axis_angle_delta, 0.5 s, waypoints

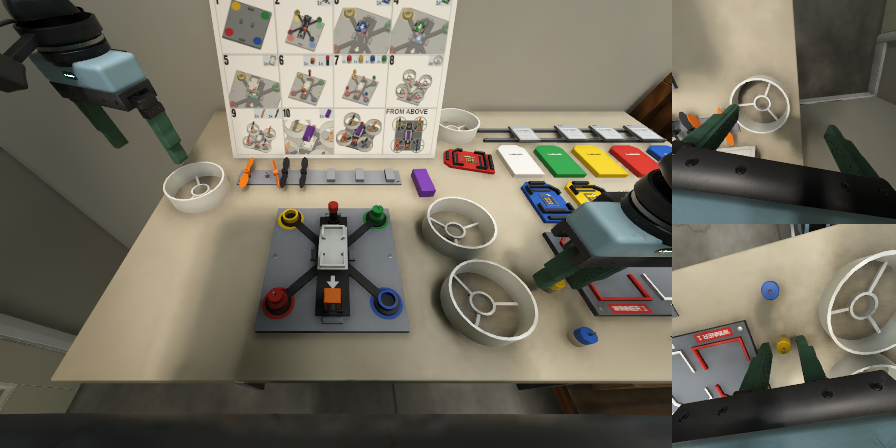R 366 -292 29, 0 1 -100, 0 100 1, 32. L 550 291 101, 0 0 -100, 34 94 0, 110. Base. Head 0 52. Camera 228 0 319, 62 0 -79, 0 -100 0

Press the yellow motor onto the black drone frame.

right position: 0.0 0.0 -0.5; rotation: 0.03 -1.00 -0.04 0.1
left position: 0.0 0.0 0.0
base: 0.0 0.0 0.0
